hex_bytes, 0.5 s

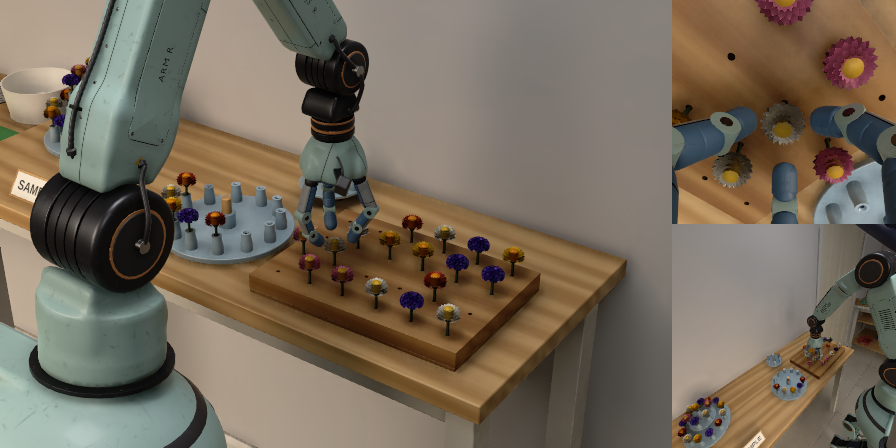R -9 778 1393, 0 100 0, -93 0 37, 40, tips 0 -28 147, 24 13 147, -24 14 147. Base. Camera 1713, 0 48 88, 100 1 0

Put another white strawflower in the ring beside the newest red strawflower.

7FB7FE8B7800800800E6F8008757FD78E7BD80B8517C2800800800800
